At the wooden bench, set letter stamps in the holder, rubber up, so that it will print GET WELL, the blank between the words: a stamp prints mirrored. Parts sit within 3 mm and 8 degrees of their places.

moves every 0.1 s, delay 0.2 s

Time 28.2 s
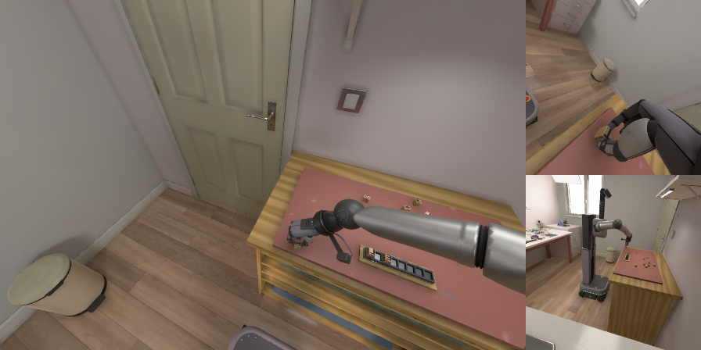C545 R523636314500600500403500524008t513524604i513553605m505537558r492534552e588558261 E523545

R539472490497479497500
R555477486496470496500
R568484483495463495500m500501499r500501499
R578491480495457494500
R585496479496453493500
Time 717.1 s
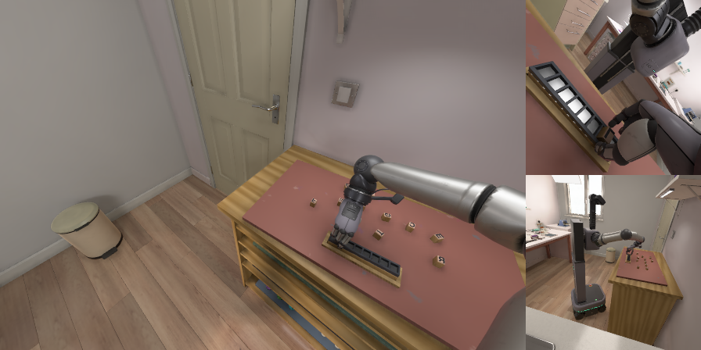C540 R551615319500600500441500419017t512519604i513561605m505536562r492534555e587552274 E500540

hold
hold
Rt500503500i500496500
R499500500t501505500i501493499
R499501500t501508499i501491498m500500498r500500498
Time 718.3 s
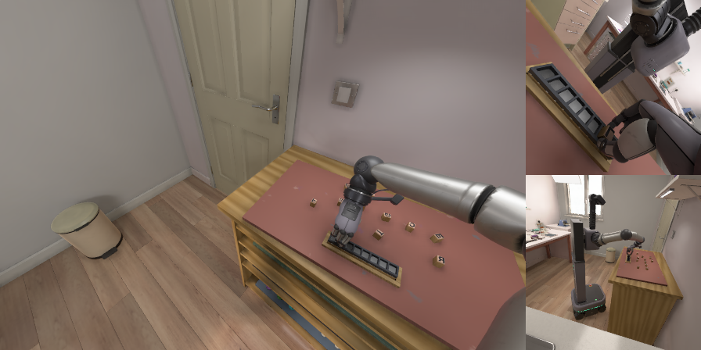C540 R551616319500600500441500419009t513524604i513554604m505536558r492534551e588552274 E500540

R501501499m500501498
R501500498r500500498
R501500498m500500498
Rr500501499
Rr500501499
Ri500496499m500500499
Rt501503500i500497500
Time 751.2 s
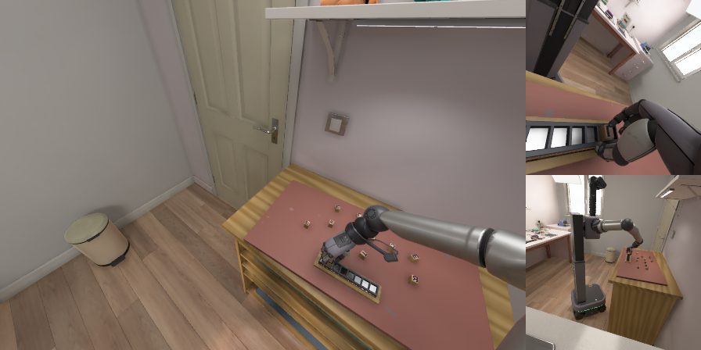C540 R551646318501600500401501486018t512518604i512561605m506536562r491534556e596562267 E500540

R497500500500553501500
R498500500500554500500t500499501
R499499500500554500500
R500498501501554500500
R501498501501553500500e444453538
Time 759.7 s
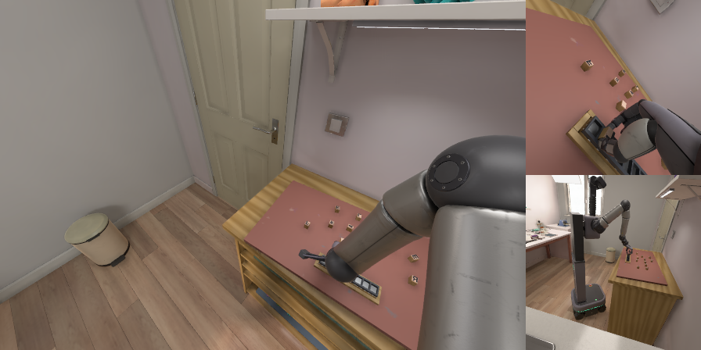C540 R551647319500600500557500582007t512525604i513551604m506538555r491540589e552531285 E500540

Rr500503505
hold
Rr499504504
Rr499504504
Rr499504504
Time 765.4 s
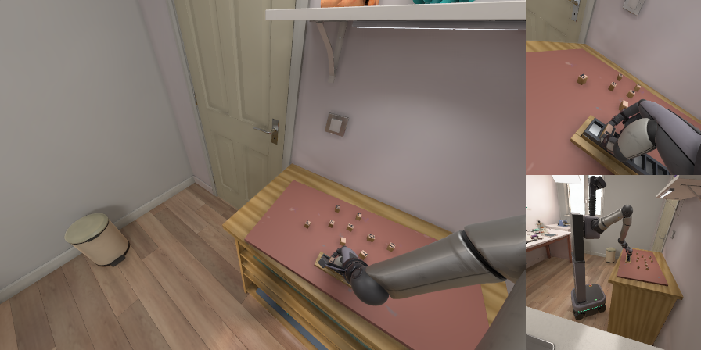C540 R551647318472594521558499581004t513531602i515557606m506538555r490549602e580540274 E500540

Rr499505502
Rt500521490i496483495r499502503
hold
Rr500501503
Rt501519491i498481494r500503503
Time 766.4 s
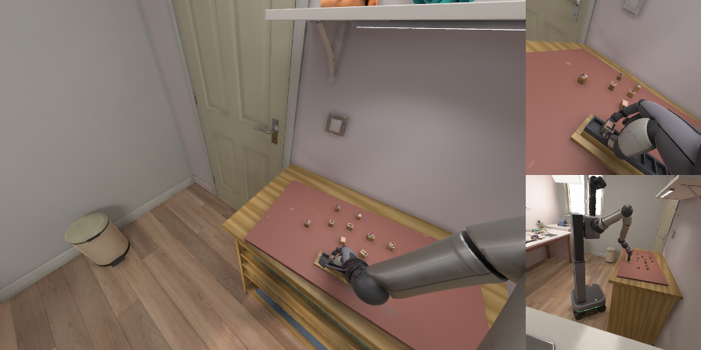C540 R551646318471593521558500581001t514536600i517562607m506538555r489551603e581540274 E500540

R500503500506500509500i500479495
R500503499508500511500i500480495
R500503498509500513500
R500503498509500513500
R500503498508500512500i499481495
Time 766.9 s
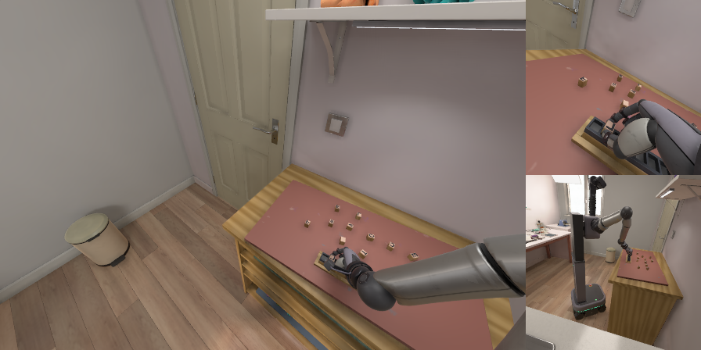C540 R551646318463589526558500582001t516536600i517562607m506538555r490549602e587545269 E500540

R499503498507500510500
Rr498508504
Rt502514494r497511504
Rr496513504
Rr495516504
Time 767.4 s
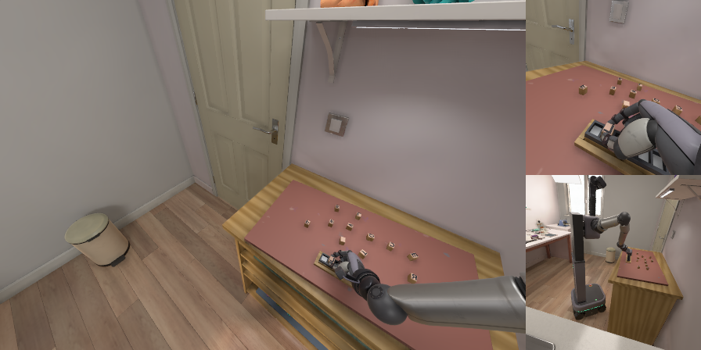C540 R551646318451580535558499582003t513533602i515560607m506538555r490546600e596553260 E500540

Rt503512494r494517504
Rr494517504
Rr500501500
R500505502
hold
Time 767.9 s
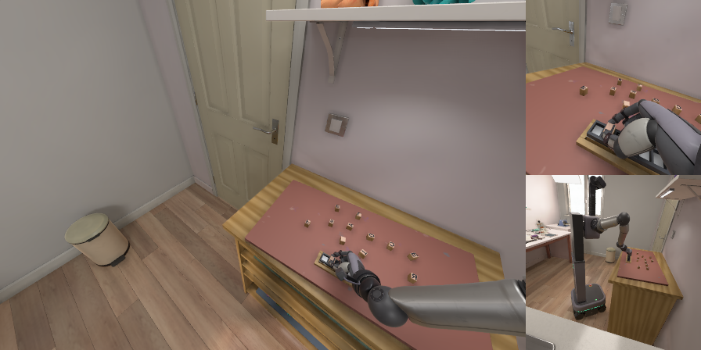C540 R551646318451579536558498581002t514536601i514563607m506538555r489550603e597553260 E500540

Ri500482496
Ri500483496r499504502
Rr499505502
hold
hold
hold
hold
Rr499504502
Ri501482496
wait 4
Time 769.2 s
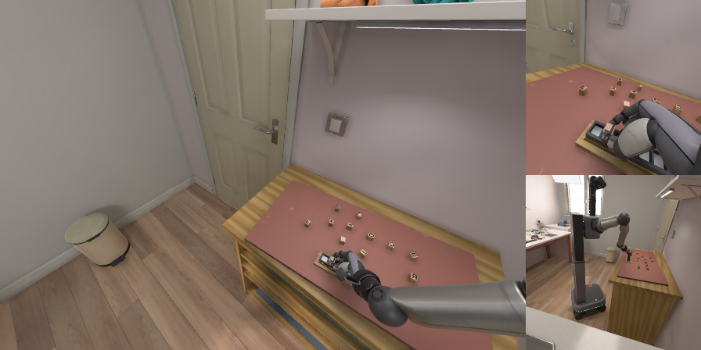C540 R551646318451579536558498582003t514534601i512561607m506538555r490547601e597554259 E500540

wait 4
R498503501498501498500
R498502500497501495500
R497501501496502490500
R496500501495503486500r499503501
R495499501494504482500
R494498500494504479500r499503501
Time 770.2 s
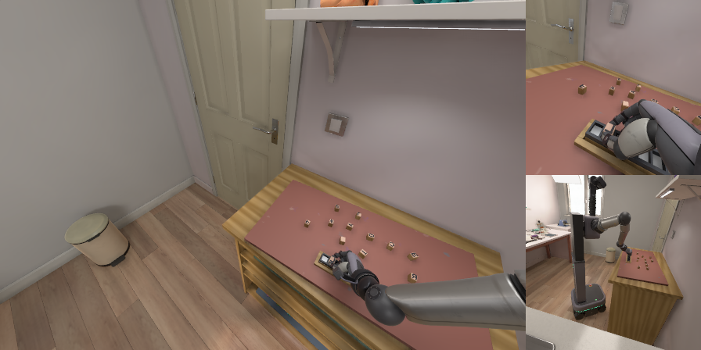C540 R551646318456583535559497581003t514534601i512561607m506538555r490548602e595552262 E500540

R494498499495503479500e466489536
R494499498495503480500e468493532
R495499499496502483500
R496499499497502487500
R497499499498501492500
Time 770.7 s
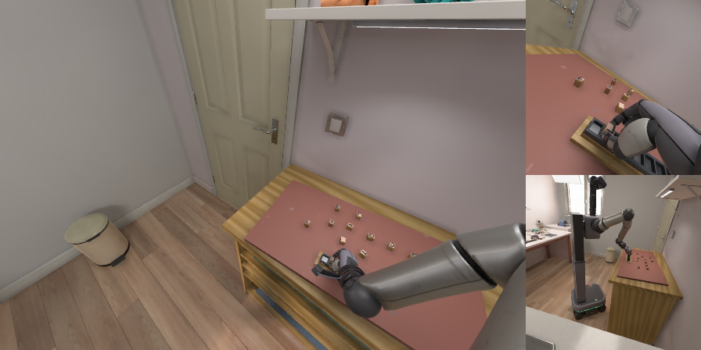C540 R551646317482594530561486578002t514535601i512561607m506538555r489551603e582546276 E500540

hold
R499499499500500498500
R499499500
hold
hold
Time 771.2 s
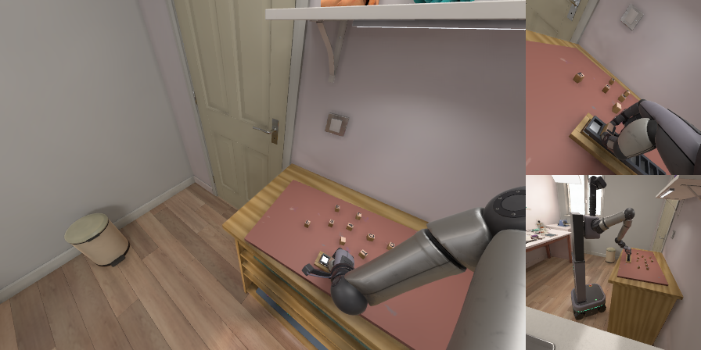C540 R550646317494596527560482578003t514534601i512560607m506538555r489551603e576545282 E500540

hold
hold
hold
hold
R499501500
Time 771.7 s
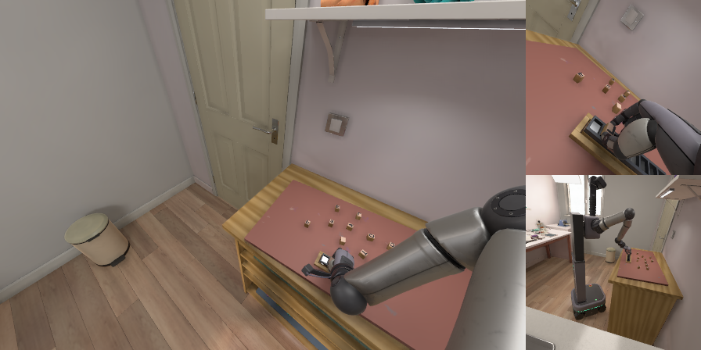C540 R550647317494596527560481578003t514533601i512560607m506538555r489551603e576545282 E500540

R499503500
hold
hold
Ri503482496
R499501500
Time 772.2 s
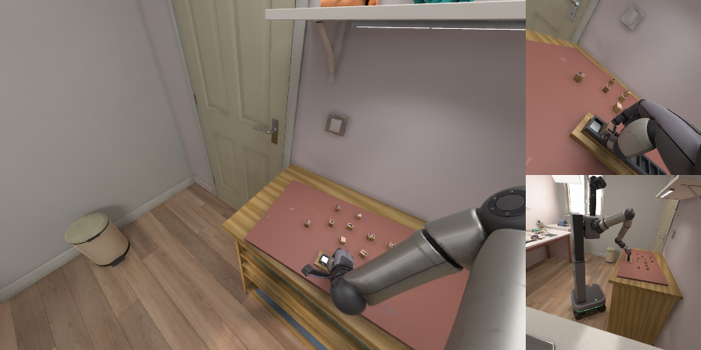C540 R550647317495596528560481578003t514534601i512560607m506538555r489551603e576546283 E500540

hold
hold
hold
hold
hold
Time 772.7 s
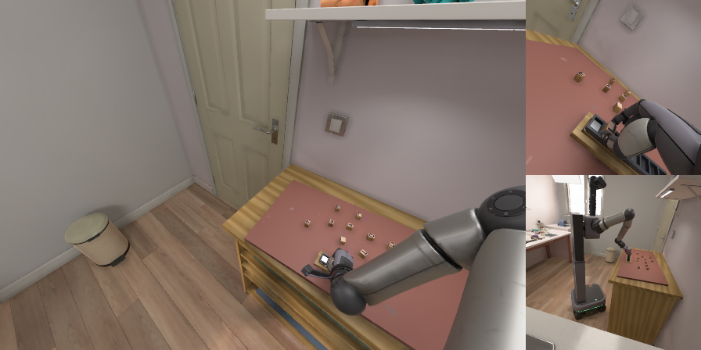C540 R550647317495596528560481578002t515535601i512561607m506538555r489551603e576546283 E500540

hold
Ri502482496
hold
hold
hold
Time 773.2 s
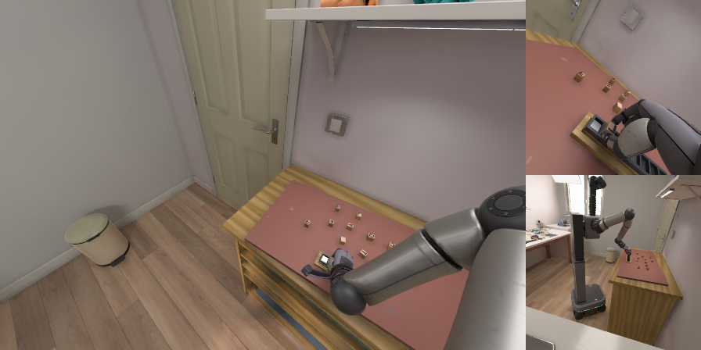C540 R550647317495596528560481578002t515535601i512561607m506538555r489551603e576546283 E500540

hold
hold
hold
hold
hold
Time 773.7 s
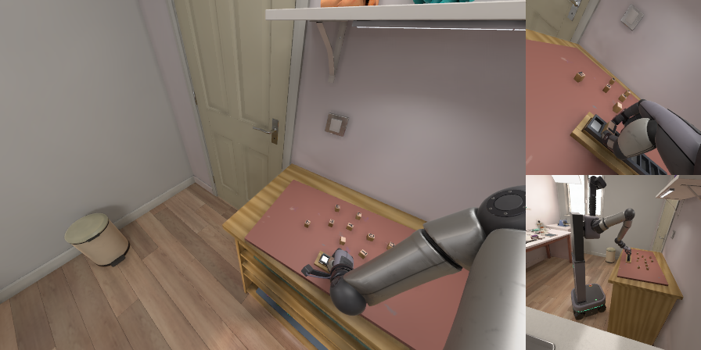C540 R550647317495596528560481578002t515535601i512561607m506538555r489551603e576546283 E500540

hold
hold
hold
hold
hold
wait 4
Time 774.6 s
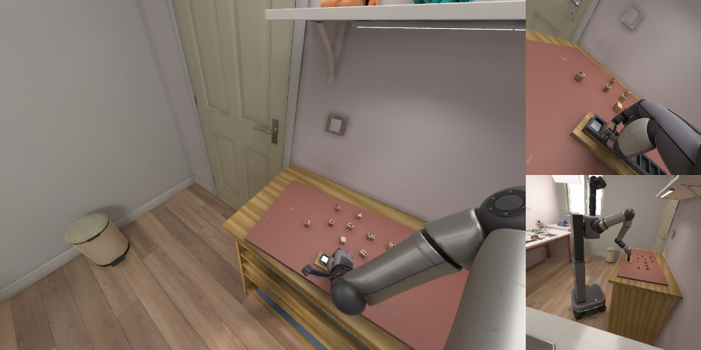C540 R550647317495596528560481578002t515535601i512561607m506538555r489551603e576546283 E500540

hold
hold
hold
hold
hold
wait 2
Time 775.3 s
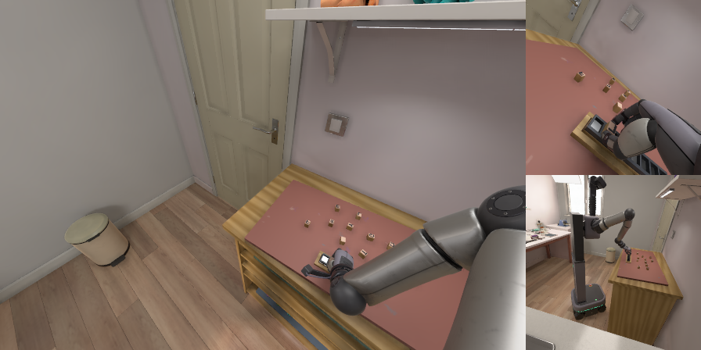C540 R550647317495596528560481578002t515535601i512561607m506538555r489551603e576546283 E500540

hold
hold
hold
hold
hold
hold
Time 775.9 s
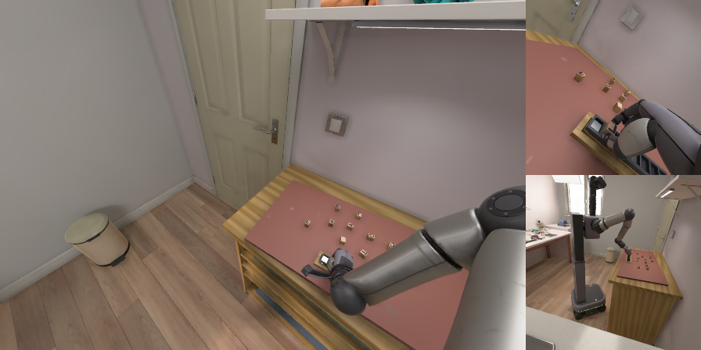C540 R550647317495596528560481578002t515535601i512561607m506538555r489551603e576546283 E500540

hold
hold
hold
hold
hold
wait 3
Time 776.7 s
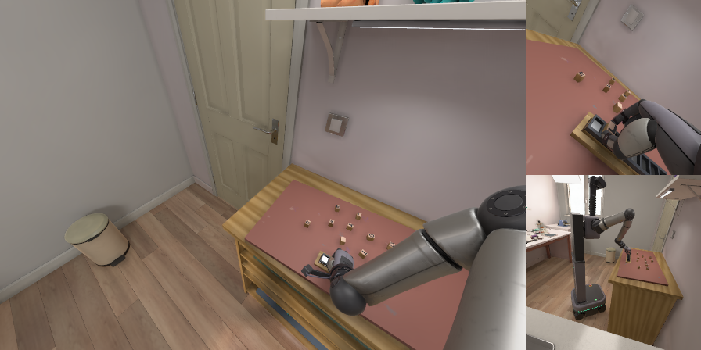C540 R550647317495596528560481578002t515535601i512561607m506538555r489551603e576546283 E500540

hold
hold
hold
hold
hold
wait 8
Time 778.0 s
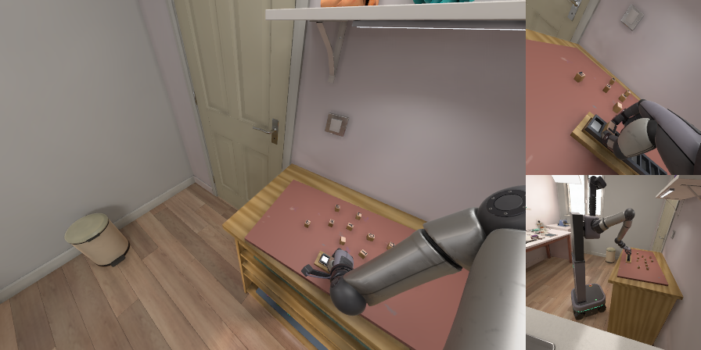C540 R550647317495596528560481578002t515535601i512561607m506538555r489551603e576546283 E500540

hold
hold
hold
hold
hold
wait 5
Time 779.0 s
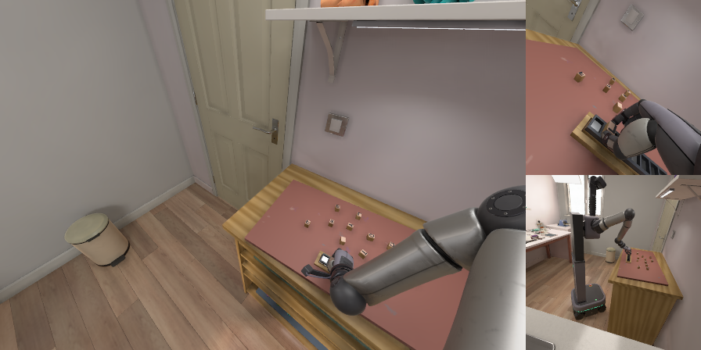C540 R550647317495596528560481578002t515535600i512561607m506538555r489551603e576546283 E500540

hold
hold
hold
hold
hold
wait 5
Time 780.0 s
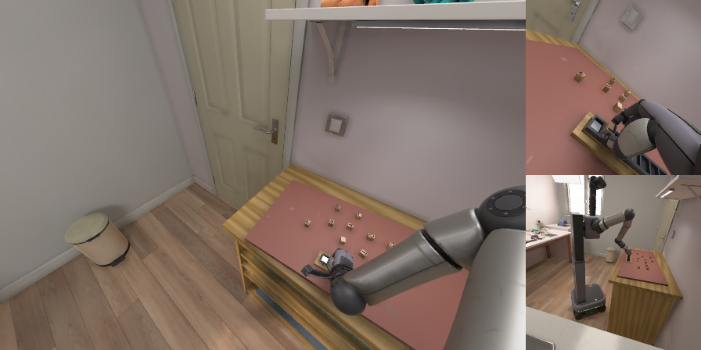C540 R550647317495596528560481578002t515535601i512561607m506538555r489551603e576546283 E500540

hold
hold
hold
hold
Rr501496499
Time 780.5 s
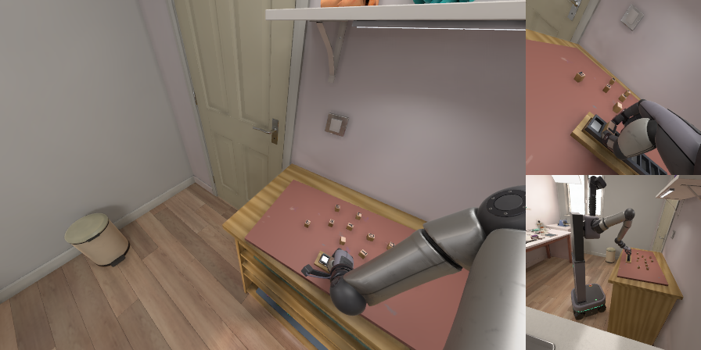C540 R550647317495596528560481578002t515535601i512561607m506538555r489551603e576546283 E500540

hold
hold
hold
hold
hold
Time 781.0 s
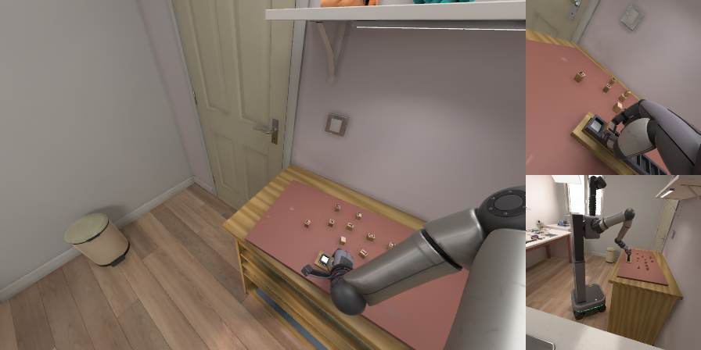C540 R550647317495596528560481578002t515535601i512561607m506538555r490548602e576546283 E500540

hold
hold
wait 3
R499501500
hold
R500502500501500502500
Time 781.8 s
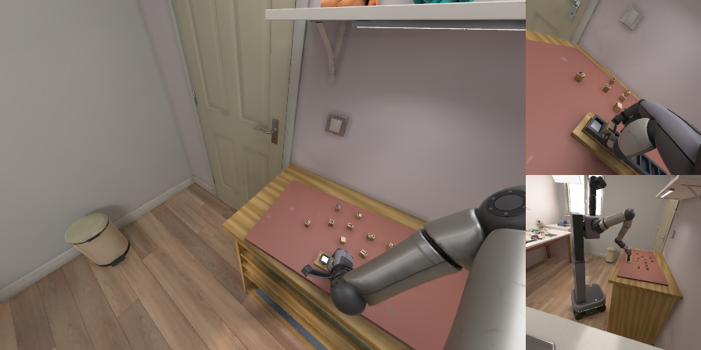C540 R550647317495596528560481578002t515535601i512561607m506538555r490547602e576546283 E500540

R500501500502500503500
hold
hold
hold
Rt500508497
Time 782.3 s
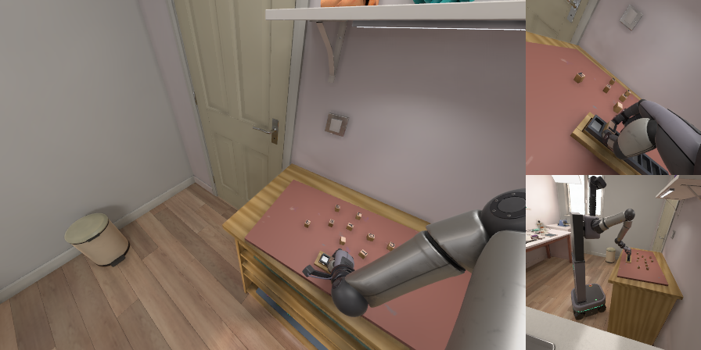C540 R550647317492595529560481578001t515536600i512562607m506538555r490547602e577547282 E500540

Rt500507497
hold
Rt499506498i502481496
Ri502482496
R499501499501500501500
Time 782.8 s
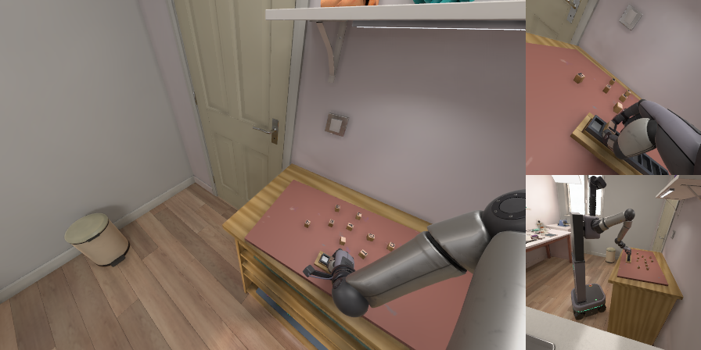C540 R550647317492595529560481578001t515536599i512562607m506538555r490547602e577547282 E500540

R501502499508500511500
R503503498517500524500
R504504497524500535500
R505504496526500538500
R503505496520500530500r499500501
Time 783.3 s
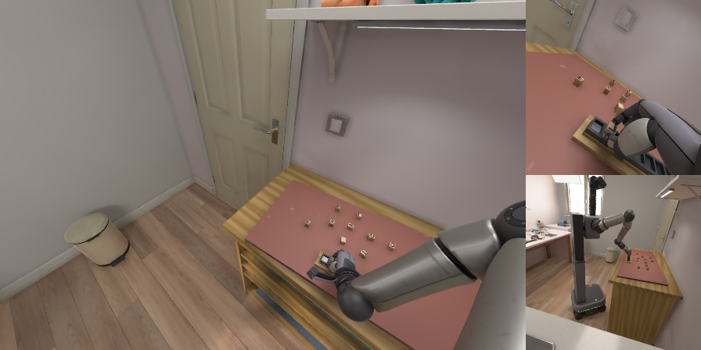C540 R551647317482591536562482576001t515536600i511562607m506538555r490547602e584550278 E500540

Rt500511496r498502503
Rr498505503
R498505499501500504500r497507504
Ri503484496r496508504
R499506500i503483496r496509504
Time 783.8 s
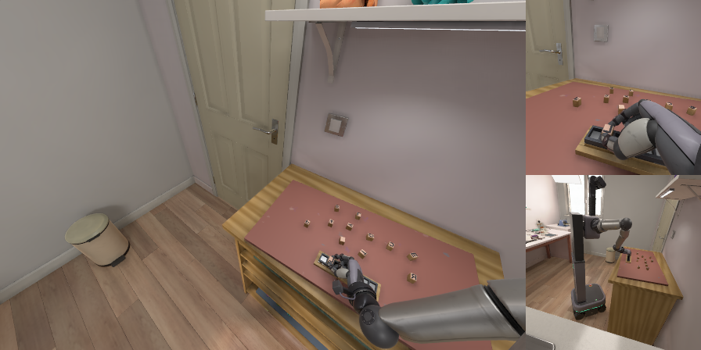C540 R551646318454568557568485572003t513533602i512560607m506538555r490544600e597562266 E500540

Rr496510504
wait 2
Rr500505503
Rr501505504
Rr501506504
R499506501r500507504
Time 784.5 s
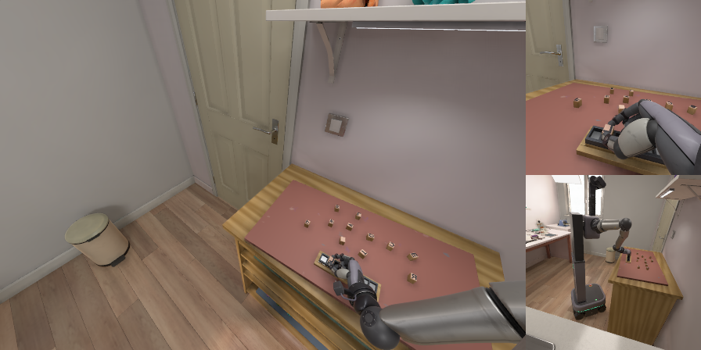C540 R551646318453567557568486572003t513534601i513561607m506538555r490544600e598562265 E500540

Rr498510505
Rr496512505
Rr497504502
Rr496507503
Rr495509503
Rr494511504
Rr493513505
Ri502482496r494513504
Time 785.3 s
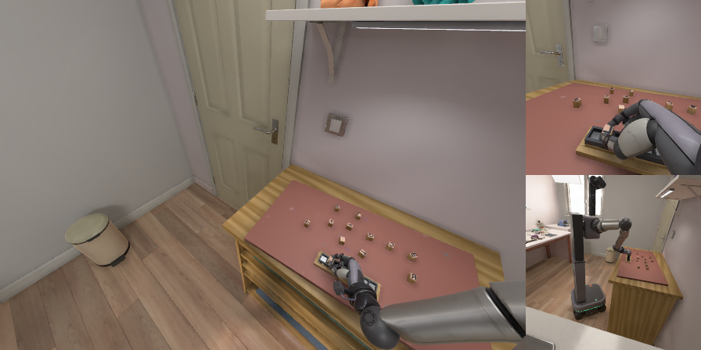C540 R551646318453567558568486572003t513534601i512561607m506538555r489545601e598562265 E500540

hold
Rr502504502
Rr503504503
Rr503503503
Rr502504503
Rr499506504
Rr496508504
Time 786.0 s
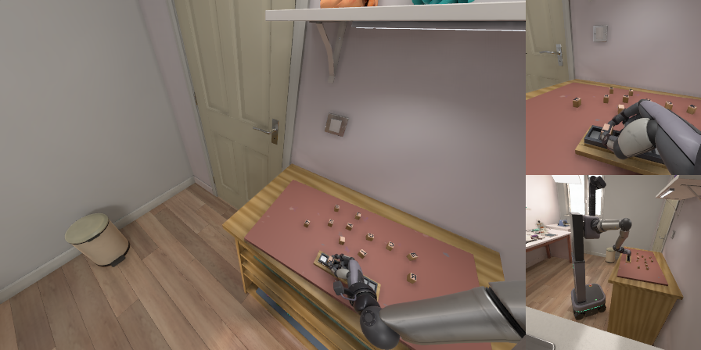C540 R551646318453567557568486572003t514533602i513560607m506538555r492544601e597562265 E500540

Rr497504502
Rr496506502
Rr495508502
Rr494510503
Rr493512504
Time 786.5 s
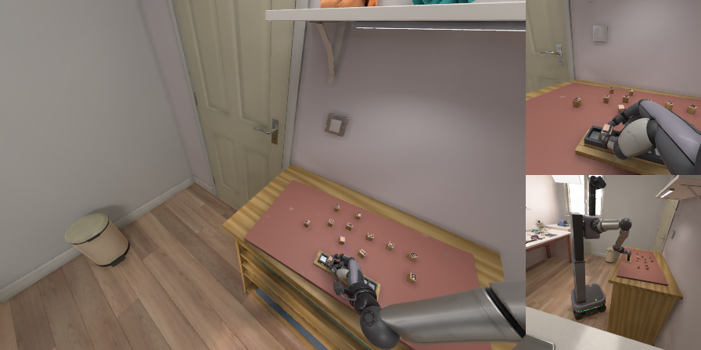C540 R551646318453567557568486572003t513533602i512560607m506538555r490545601e598562265 E500540

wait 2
Rr501503503
Rr503503503
Rr503503503
Rr502505503
Rr500508504
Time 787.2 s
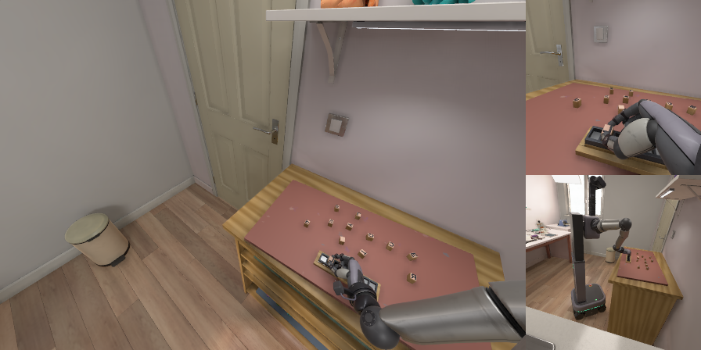C540 R551646318453567557568485572003t514533602i513560607m506538555r490544601e598562265 E500540

Rr496511505
Rr497504501
Rr496506502
Rr495507502
Rr495508503
Rr494510504
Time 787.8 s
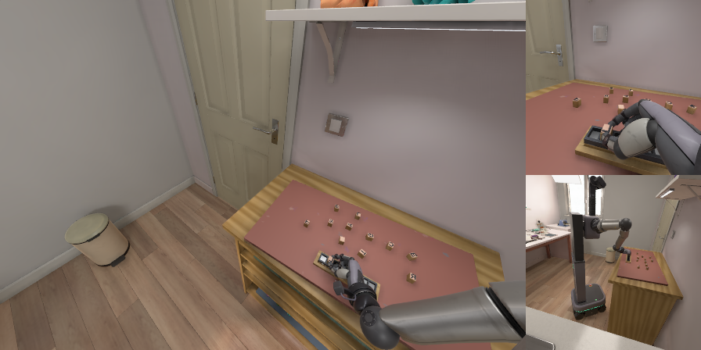C540 R551646318453567557568486572003t513534602i512560607m506538555r491545601e598562265 E500540

Rr494511504
hold
Rr501503502
Rr502505503
Rr503505503
hold
Rr499508504
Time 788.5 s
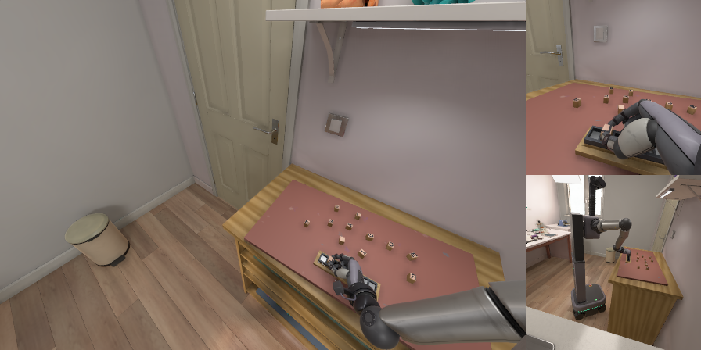C540 R551646318453567557568486572003t514533602i513560607m506538555r491545601e598562265 E500540

Rr496509504
Rr497503501
Rr496504501
Rr496504502
Rr495506503
Rr495508504
